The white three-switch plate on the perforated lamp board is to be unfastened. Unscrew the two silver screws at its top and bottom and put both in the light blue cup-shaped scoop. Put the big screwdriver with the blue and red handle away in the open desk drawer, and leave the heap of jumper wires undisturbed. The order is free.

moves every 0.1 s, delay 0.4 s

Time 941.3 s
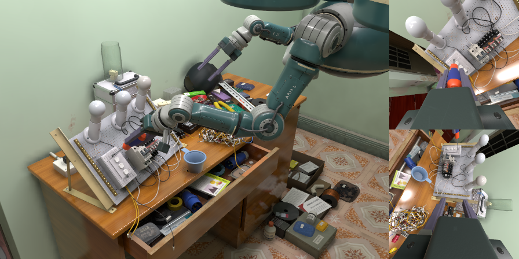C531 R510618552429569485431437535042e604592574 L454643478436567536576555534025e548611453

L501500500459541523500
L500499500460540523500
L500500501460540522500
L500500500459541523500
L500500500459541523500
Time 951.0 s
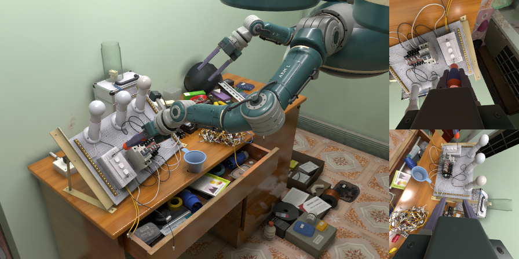C531 R510618552429569485431437535042e604592574 L455643479433564537435474429025e539589426

L500499499460540522500
L500500500459541523500
L500500500459541523500
L500500500459540522500
L500499500460540522500
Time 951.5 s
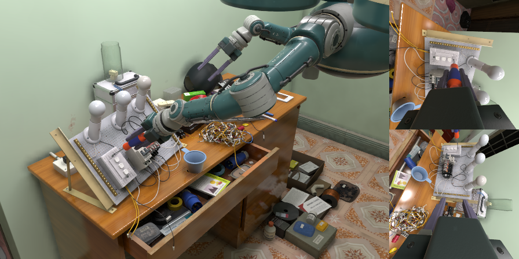C531 R510618552429569486431437535042e604592574 L455643478434564539439424522025e532578425

L500499500460540522500
L500500499459541523500
L500500500459541523500
L500500500459541523500
L499499501462538521500
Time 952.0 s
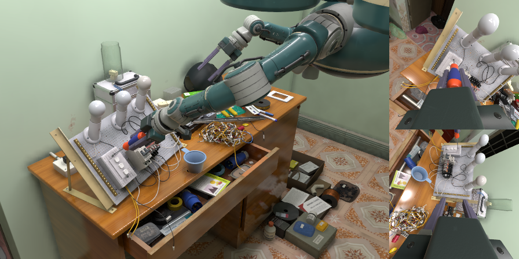C531 R510618552429569486431437535042e604592574 L455643478436566539511457590025e529573426

L499500501475525514500
L498501501490510506500
L499502501
hold
hold
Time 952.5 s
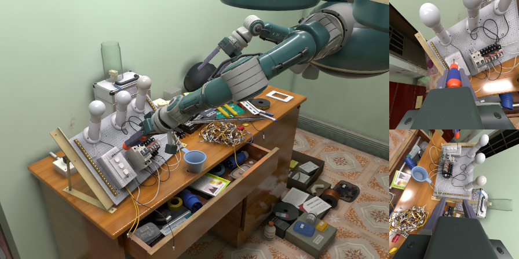C531 R510618552429569486431437535042e604592574 L455643478436567537571533562025e528570427

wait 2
L499500500
L498500500
L498501501
L498502502
hold
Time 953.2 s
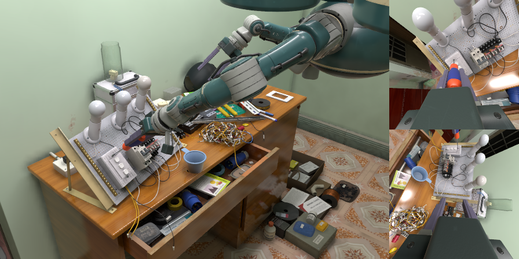C531 R510618552429569486431437535042e604592574 L454644479436567537573537558025e527571428

L498503502
hold
hold
L501500501
L503499500
hold
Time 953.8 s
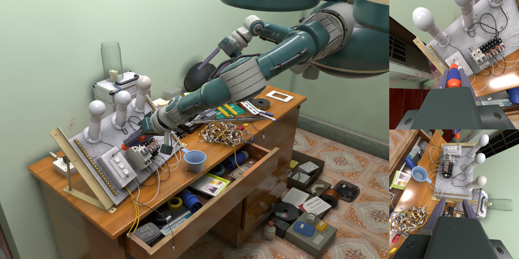C531 R510618552429569485431437535042e604592574 L454644479436567537573537558025e527571428

L500500499
L498501501
L497502502
hold
hold
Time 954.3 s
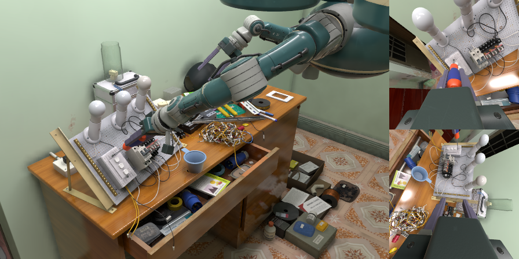C531 R510618552429569486431437535042e604592574 L454644479436567537573537558025e527571428

hold
L499501500516484491500
L499501500532468482500
L499501500541459477500
L499501501541459477500
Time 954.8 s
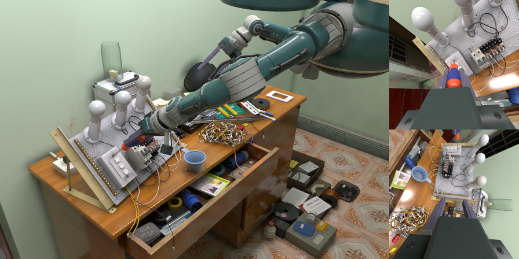C531 R510618552429569486431437535042e604592574 L454644479436567537572537558025e527571428

L499501501541459477500
L499501501541459477500
L499501501542459477500
L499502501542459477500
L499502501542458477500
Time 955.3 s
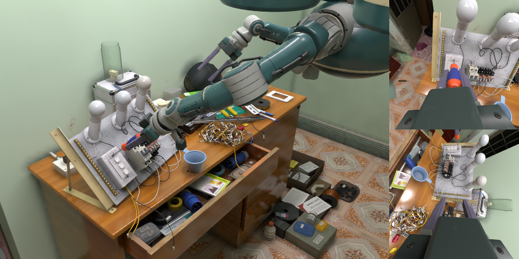C531 R510618552429569485431437535042e604592574 L454644479436566539528474592025e528573428

L499501501541458477500e506512499
L499501501541459477500
L499502501541459477500
L500502501542458477500
L500502501542458477500
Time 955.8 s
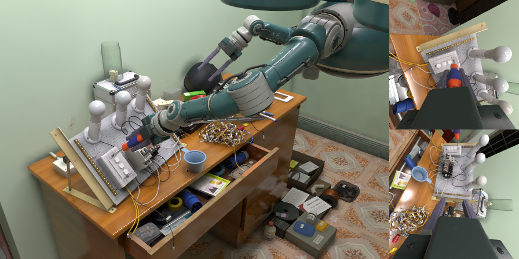C531 R510618552429569485431437535042e604592574 L454644479435565539450424542025e531578426

L500502501541459477500
L499502501542459476500
L500502501541459477500
L500502502542458476500
L500501502541459477500
